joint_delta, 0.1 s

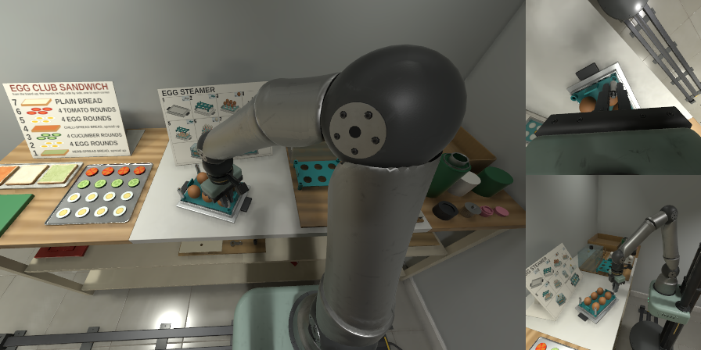R joints -10 14 30 121 -9 48 -3, 365 243 95, 0 0 -100, -74 67 0, 13. Torso joints 479. Base. Head -2 49. Camera 10 147 627, 65 -3 -76, -4 -100 0

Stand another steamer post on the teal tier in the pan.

R493509496508489482512495 E499500
